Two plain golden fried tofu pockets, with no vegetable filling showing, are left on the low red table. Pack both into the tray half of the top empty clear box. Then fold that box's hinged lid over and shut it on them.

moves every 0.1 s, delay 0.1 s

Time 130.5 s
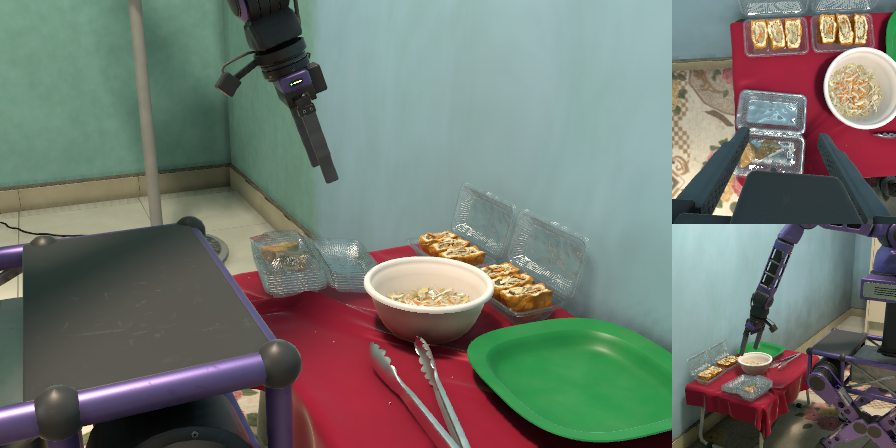C521 R496568480532595508525500403078e453429443

hold
hold
hold
hold
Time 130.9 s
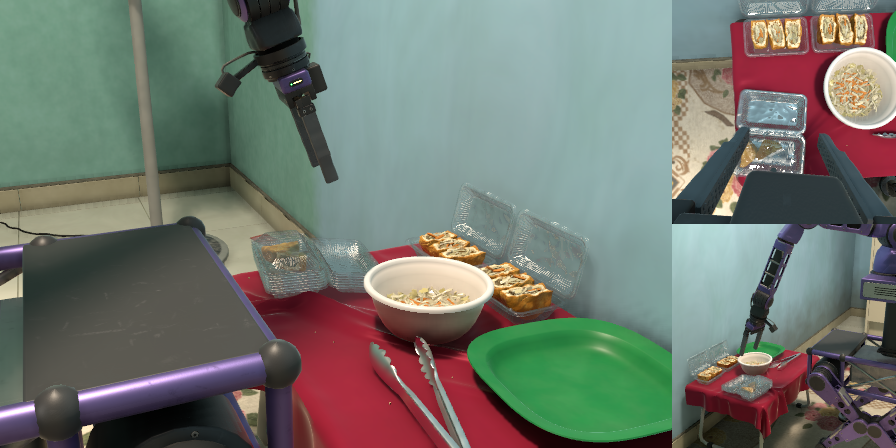C521 R496568480532595508525500403078e453429443

done
